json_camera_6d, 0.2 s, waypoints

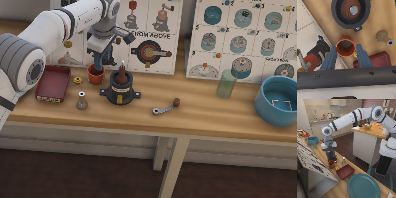R -144 -118 1302, -11 62 78, -40 69 -60, 41. Camera 1055, 11 -62 -78
{"arm": {"position": [-0.144, -0.118, 1.302], "rotation": [0.912, 0.375, -0.170, -0.397, 0.692, -0.603], "gripper": 0.041}}

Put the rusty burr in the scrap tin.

{"arm": {"position": [-0.112, -0.124, 1.264], "rotation": [0.965, 0.255, -0.064, -0.238, 0.742, -0.627], "gripper": 0.036}}
